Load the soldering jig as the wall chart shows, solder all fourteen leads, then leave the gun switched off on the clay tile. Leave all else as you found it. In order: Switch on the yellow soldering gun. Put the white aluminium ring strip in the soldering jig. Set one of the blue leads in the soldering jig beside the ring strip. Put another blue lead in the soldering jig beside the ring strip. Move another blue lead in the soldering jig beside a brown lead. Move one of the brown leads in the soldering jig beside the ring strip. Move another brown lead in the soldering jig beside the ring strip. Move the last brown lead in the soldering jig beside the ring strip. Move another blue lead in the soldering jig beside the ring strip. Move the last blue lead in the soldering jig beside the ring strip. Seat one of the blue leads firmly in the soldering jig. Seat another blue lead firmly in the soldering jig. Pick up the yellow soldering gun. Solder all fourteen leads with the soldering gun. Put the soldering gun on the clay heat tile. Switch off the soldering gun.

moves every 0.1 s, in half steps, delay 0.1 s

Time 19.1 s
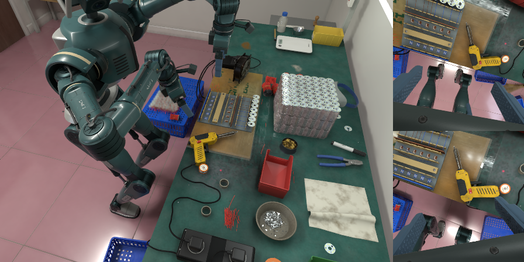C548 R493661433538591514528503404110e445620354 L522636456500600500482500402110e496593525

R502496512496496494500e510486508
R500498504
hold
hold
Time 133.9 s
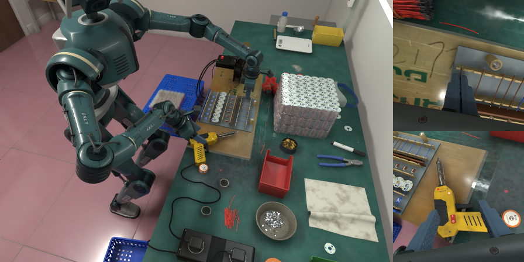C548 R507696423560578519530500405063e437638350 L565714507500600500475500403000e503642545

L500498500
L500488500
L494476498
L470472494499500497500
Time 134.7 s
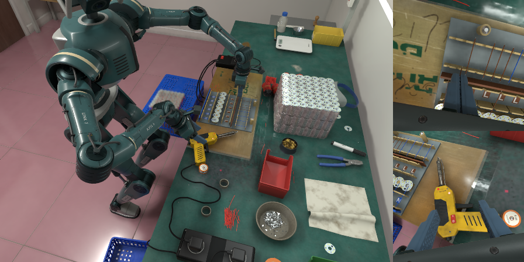C548 R507696423560578519530500405063e437638350 L552709504505600500475501403000e501638556

L459512490
L483510495498500499500
hold
hold
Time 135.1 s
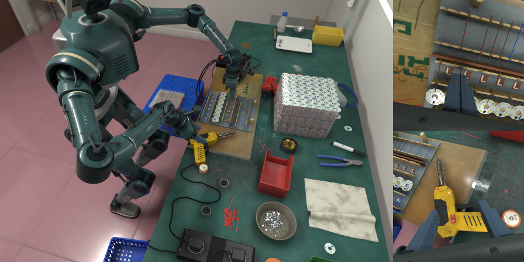C548 R507696423560578519530500405063e437638350 L545710502508600498475500403000e499638562

hold
hold
hold
hold
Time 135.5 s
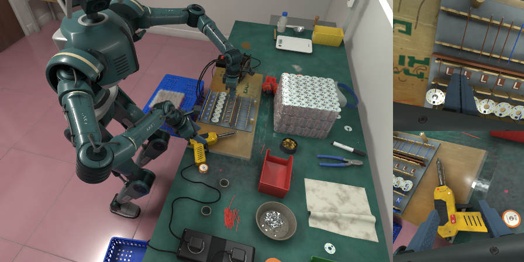C548 R507696423560578519530500405063e437638350 L545710502508600498475500403000e499638562

L500510500
L502518501
L504518500
L505510498
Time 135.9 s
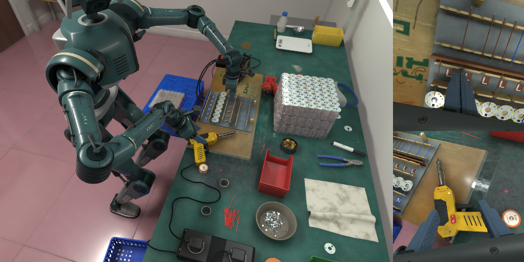C548 R507696423560578519530500405063e437638350 L545712502507600498475500403000e499639562

hold
L503502499
hold
L503502499500500500508
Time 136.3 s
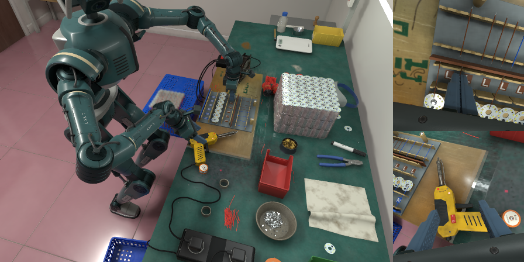C548 R507696423560578519530500405063e437638350 L546713502507600499475500403000e499639561

hold
hold
hold
L500498500
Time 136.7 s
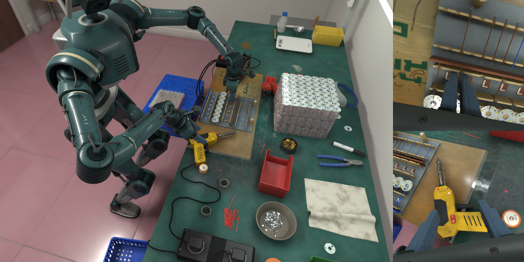C548 R507696423560578519530500405063e437638350 L546714502507600499475500403006e499640561

L500488500
L504476500
L528474494501500503500
L556480488502500505500
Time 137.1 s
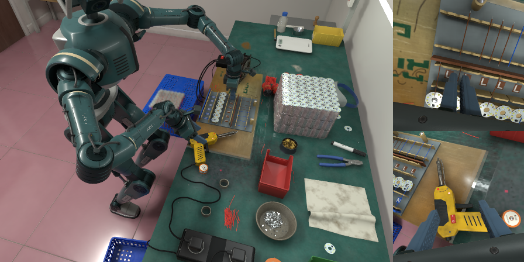C548 R507696423560578519530500405063e437638350 L546711502507600498475500403006e499639561

L575490485503500508500
L576500488503500508500
L556506490502500505500
L535510493501500503500
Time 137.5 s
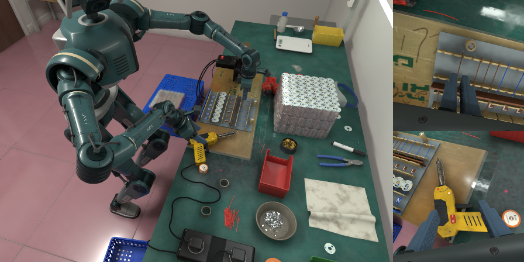C548 R507696423560578519530500405063e437638350 L560709500502600500475500403006e503639547

hold
L504504500500500500500
L502500501
hold
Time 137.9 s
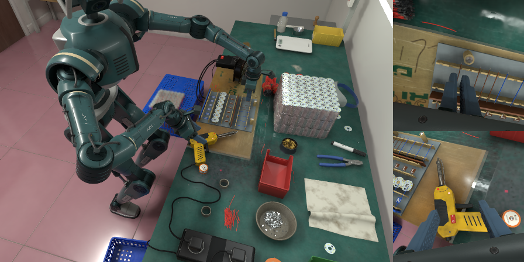C548 R507696423560578519530500405063e437638350 L564710499500600500475500403006e504641540

hold
hold
hold
hold
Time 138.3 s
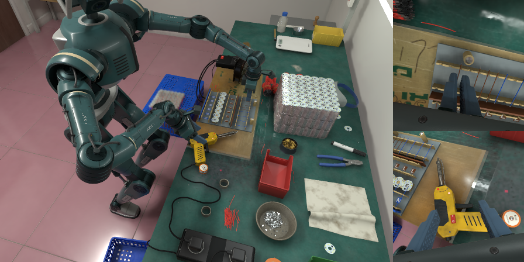C548 R507696423560578519530500405063e437638350 L564710499500600500475500403006e504641540

L500512500
L498524499e497504497
L498524499
L500512500
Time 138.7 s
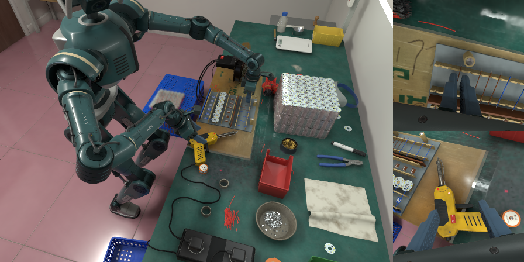C548 R507696423560578519530500405063e437638350 L564713498500600500475500403006e504641540

L499506502
hold
hold
L500500500500500500497
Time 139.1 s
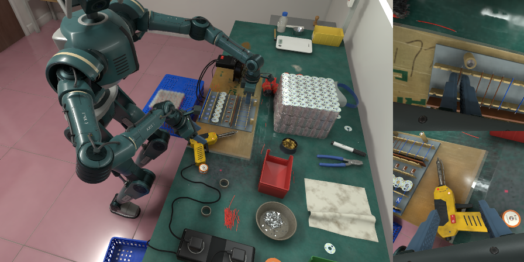C548 R507696423560578519530500405063e437638350 L564714499500600500475500403006e503642539

hold
hold
hold
L500498500
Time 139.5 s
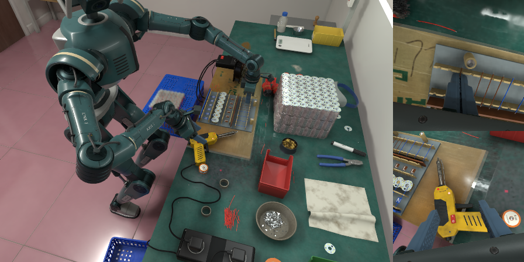C548 R507696423560578519530500405063e437638350 L564714499500600500475500403000e503642539

L500490500
L498480499
L484474496499500497500
L466472493
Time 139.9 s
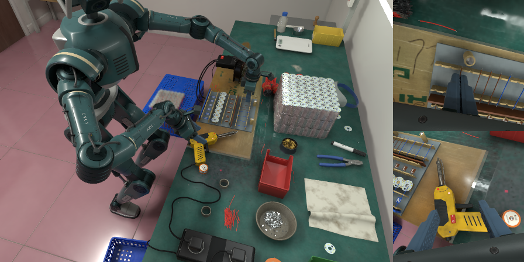C548 R507696423560578519530500405063e437638350 L563712499500600500475500403000e504641540

L445482491500500496500
L430494487498500495500
L428504486498500495500
L435508489498500495500e491492537
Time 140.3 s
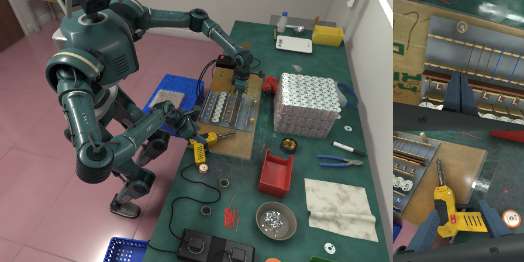C548 R507696423560578519530500405063e437638350 L552708496505600499475501403000e502638551

L454510492e492496525
L472508495499500497500e494502515
L486506497e498502506
hold
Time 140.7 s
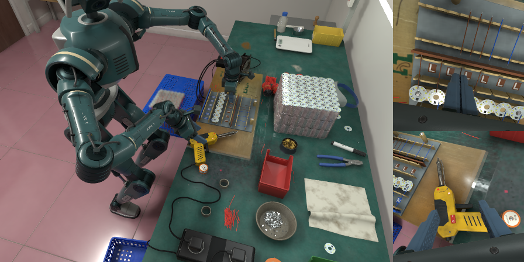C548 R507696423560578519530500405063e437638350 L543710495508600499475501403000e500638557

hold
L500500500
hold
hold
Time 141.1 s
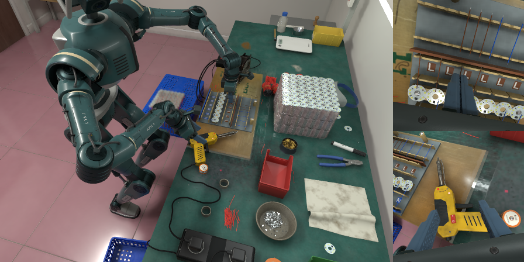C548 R507696423560578519530500405063e437638350 L543710495508600499475501403000e500638557

hold
L500510500
L502518501
L504518500
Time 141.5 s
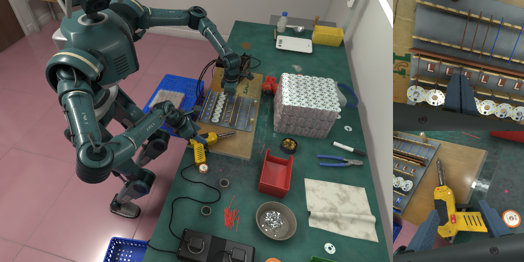C548 R507696423560578519530500405063e437638350 L543711495508600499475501403000e500638557

L504510500
L503504499
hold
hold
